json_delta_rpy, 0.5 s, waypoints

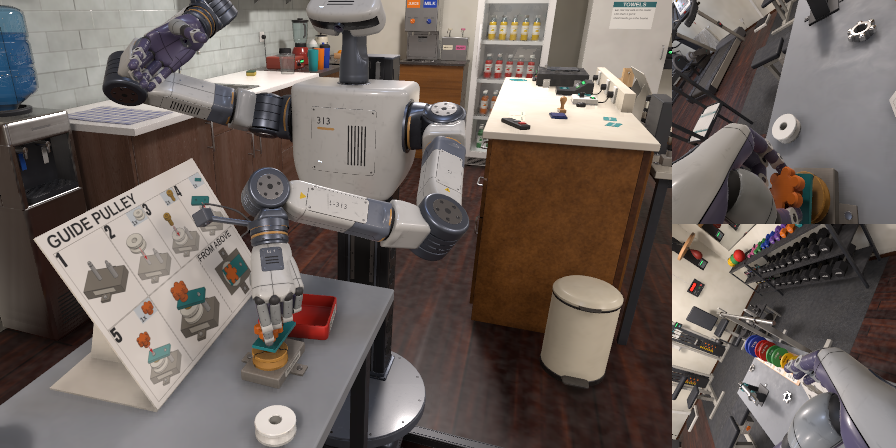R 536 -161 486, 76 62 -20, 52 -77 -38, 96, tips 15 -12 123, 21 106 124, 4 106 125, -13 107 122, -28 104 102. L 655 54 79, 0 0 -100, -85 -53 0, 21, tips 11 -19 124, 15 -66 124, 6 -45 63, -10 -43 56, -22 -42 51. Camera 1271 385 553, -87 -31 -39, -33 94 0

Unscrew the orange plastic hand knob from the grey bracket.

{"right": {"position": {"x": 0.9, "y": -0.6, "z": -0.7}, "rotation": {"roll": 0.1, "pitch": 0.1, "yaw": 0.0}}, "left": {"position": {"x": 1.3, "y": -0.7, "z": 0.0}, "rotation": {"roll": 0.1, "pitch": -0.1, "yaw": 0.1}, "grip": 0.38, "thumb": {"thumb_x": 4.6, "thumb_y": 9.2, "thumb_z": -0.1}, "index": {"index_x": -0.1, "index_y": -13.5, "index_z": 1.4}, "middle": {"middle_x": 0.0, "middle_y": 0.0, "middle_z": 6.0}, "ring": {"ring_x": 0.1, "ring_y": 1.7, "ring_z": 4.0}, "little": {"little_x": 0.8, "little_y": 3.7, "little_z": 4.2}}}
